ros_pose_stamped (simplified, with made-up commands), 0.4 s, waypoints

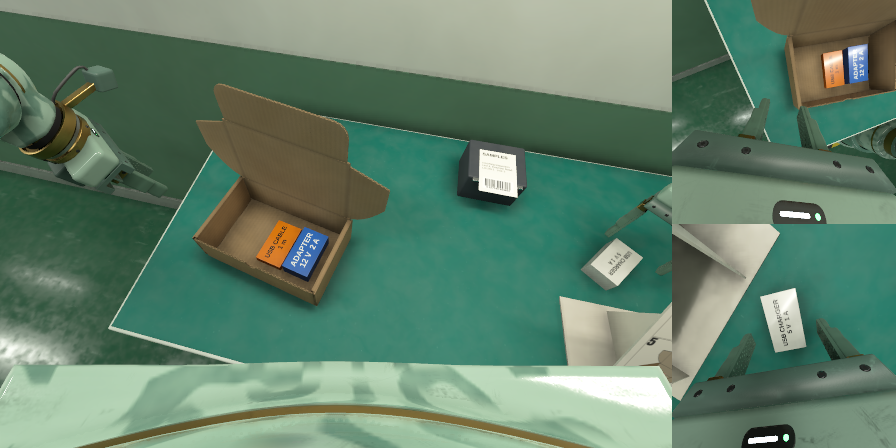R 364 -557 72, -17 20 -96, 80 60 -1, 86. L 422 294 201, 23 -25 -94, -73 -68 1, 40. Base. Camera 120 0 594, 49 0 -87, 0 -100 0
right_pose: {position: {x: 0.3639, y: -0.5569, z: 0.0719}, orientation: {x: -0.443, y: -0.887, z: -0.054, w: 0.121}}
right_gripper: {position: 0.0861}
left_pose: {position: {x: 0.4215, y: 0.2943, z: 0.2013}, orientation: {x: 0.902, y: -0.394, z: 0.158, w: 0.072}}
left_gripper: {position: 0.0397}
base: {forward: 0.0000, left: 0.0000, turn_left: 0.000}

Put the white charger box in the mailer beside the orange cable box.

right_pose: {position: {x: 0.3646, y: -0.5566, z: 0.0262}, orientation: {x: -0.439, y: -0.889, z: -0.055, w: 0.117}}
left_pose: {position: {x: 0.4212, y: 0.2944, z: 0.2016}, orientation: {x: 0.902, y: -0.394, z: 0.158, w: 0.073}}
base: {forward: 0.0000, left: 0.0001, turn_left: 0.000}
